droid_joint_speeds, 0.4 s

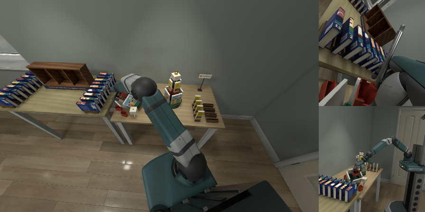R joints -21 50 76 7 -16, 746 273 232, 24 -8 -97, 82 55 16, 50, tips 15 3 124, 15 92 125, 6 43 77. Torso joints 646. Base. Head -19 50. Camera 11 147 873, 61 -20 -77, -32 -95 0

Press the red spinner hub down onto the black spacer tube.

[0.01, -0.02, 0.02, 0.00, 0.00, 0.48, 0.000, 0.000, 0.000, -0.003, -0.003, 0.000, -0.001, -0.001, -0.003, 0.000, 0.000, 0.000, 0.000, 0.00, 0.00]
